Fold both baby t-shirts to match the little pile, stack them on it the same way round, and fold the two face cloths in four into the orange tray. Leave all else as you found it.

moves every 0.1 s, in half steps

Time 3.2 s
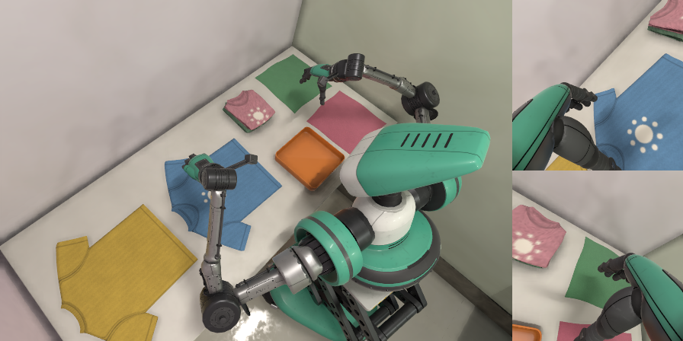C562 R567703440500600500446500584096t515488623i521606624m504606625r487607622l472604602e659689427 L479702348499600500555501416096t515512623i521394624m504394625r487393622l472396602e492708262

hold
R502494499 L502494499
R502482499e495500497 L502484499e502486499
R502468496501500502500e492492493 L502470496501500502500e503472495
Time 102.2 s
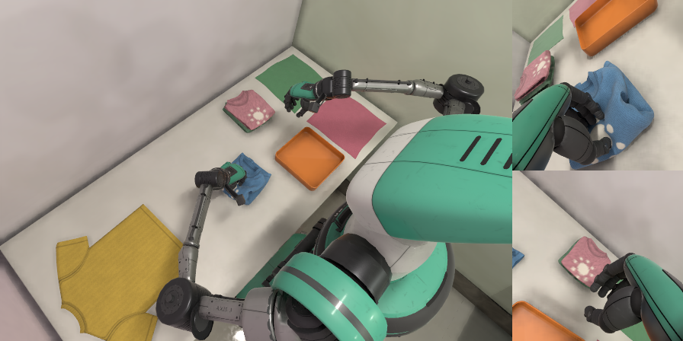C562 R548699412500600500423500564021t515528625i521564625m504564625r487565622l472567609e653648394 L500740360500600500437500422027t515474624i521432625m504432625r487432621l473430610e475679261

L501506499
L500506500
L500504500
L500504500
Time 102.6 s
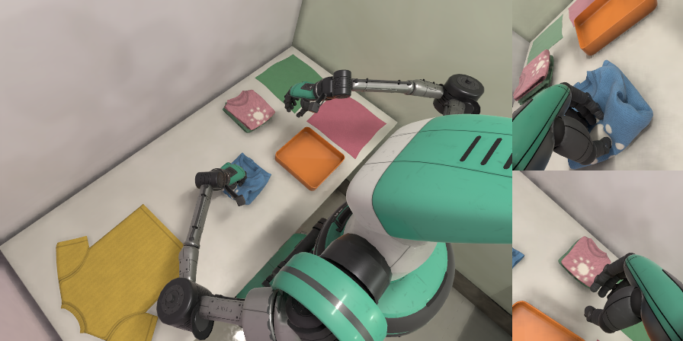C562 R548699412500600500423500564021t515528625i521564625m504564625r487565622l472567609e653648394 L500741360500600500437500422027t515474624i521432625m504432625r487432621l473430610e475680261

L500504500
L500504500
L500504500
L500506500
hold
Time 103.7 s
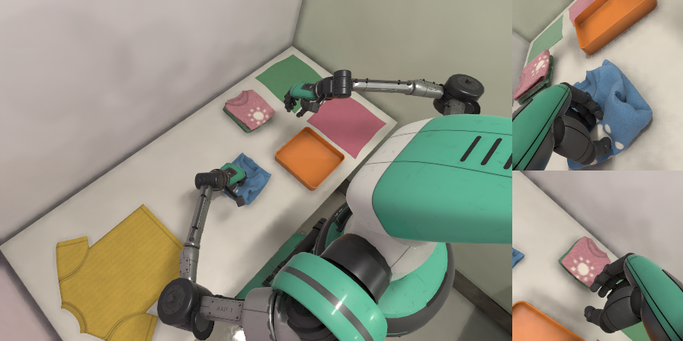C562 R548699412500600500423500564021t515528625i521564625m504564625r487565622l472567609e653648394 L500742360500600500437500422027t515474624i521432625m504432625r487432621l473430610e475680261

L500506500
Lt500496500m500504500r500504500l500506500
Lt500496500i500503500m500505500r500504500l500506500
L497506497t500496500r500504500l500506500
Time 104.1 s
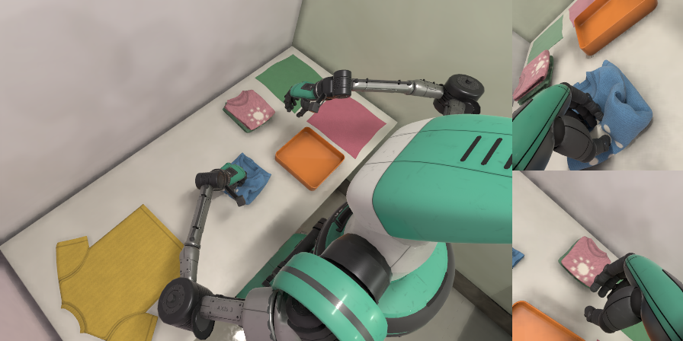C562 R548699412500600500423500564021t515528625i521564625m504564625r487565622l472567609e653648393 L501742360500600500437500422020t515471624i521435625m504437625r487436621l472437610e475680261

Lt500496500i500503500m500505500r500504500l500506500
L497508497t500495500i500503501m500505500r500504500l500506500
Lt500495500m500505500r500504500l500506500
Lt500494500i500504500m500505500r500505500l500506500
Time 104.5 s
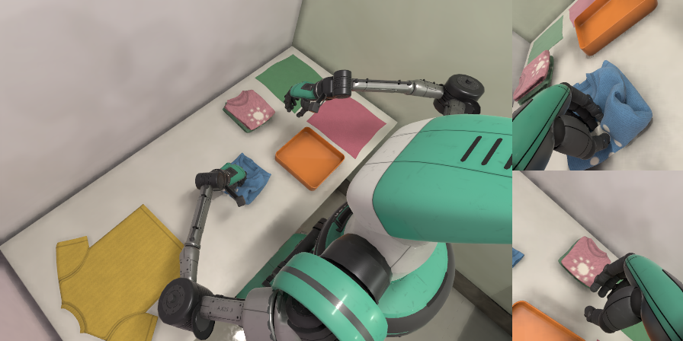C562 R548699412500600500423500564021t515528625i521564625m504564625r487565622l472567609e653648393 L501742360500600500437501422013t515467625i521437626m504442625r487441621l472444610e475680261

L497508497t500493500i500507500m500505500r500505500l500506499
Lt500493499m500506499r500505500l501505499
Lt500491499m500506499r500505500
L497508497t500496499i500501499m500507499r500505500
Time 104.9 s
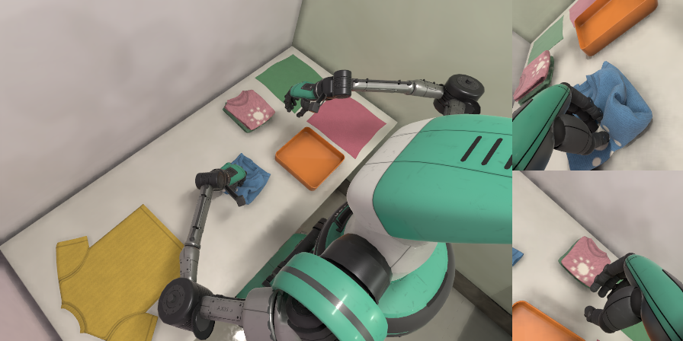C562 R548699412500600500423500564021t515528625i521564625m504564625r487565622l472567609e653648393 L501742360501600501437501422006t515465626i521441627m503446626r487447622l473451609e475680261

Lr500505500
L497506497t500493498i500504499m501502499l500499500
Lt501485496i500508498m501503498
L497508497t502478493i499512497m501505497
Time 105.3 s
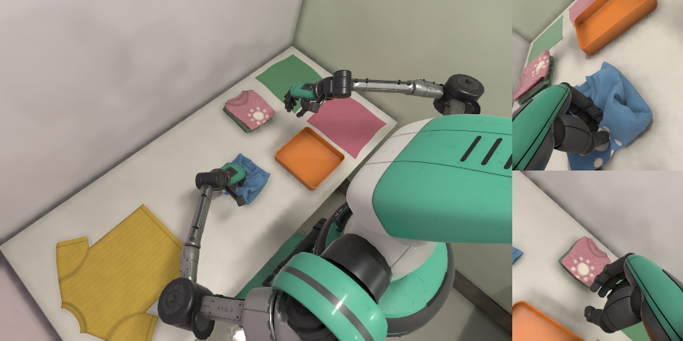C562 R548699412500600500423500564021t515528625i521564625m504564625r487565622l472567609e653648394 L501742360500600500437500422003t515464625i521443626m504447626r487451622l473450609e475680261

Lt502474490i499513495m501507496
hold
L497506497r501501500
hold
hold
L497508497
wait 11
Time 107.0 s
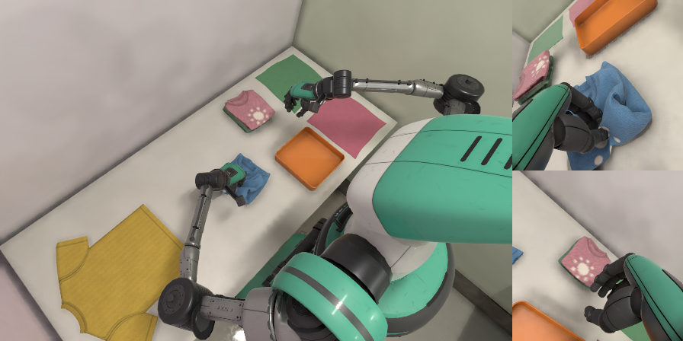C562 R548699412500600500423500564021t515528625i521564625m504564625r487565622l472567609e653648394 L500742360500600500437500422000t515461625i521444626m505448626r488452622l473450609e475680261

L499492499501500499500
L499482499
L499470499503500497500
L500458500506500497500
